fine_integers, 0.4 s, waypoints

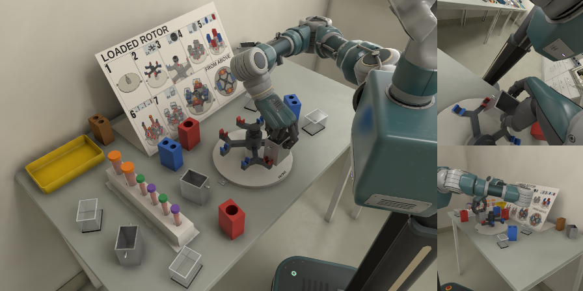R 265 -152 922, -1 0 -100, -87 50 1, 40, tips 15 19 124, 23 74 125, 7 74 125, -10 43 56, -22 41 51. Base. Camera 263 551 1583, 17 -69 -71, -97 -23 -1
26456,-15222,92234,15710,-27133,-43,3995,1510,1931,12434,2330,7428,12513,657,7424,12524,-984,4317,5574,-2173,4148,5112,0,0,0

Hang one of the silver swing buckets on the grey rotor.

26479,-15112,87865,15708,-27129,-39,2523,1816,5041,11516,2179,5797,12121,603,5901,12022,-998,4261,5587,-2093,4060,5192,-4,-9,-2
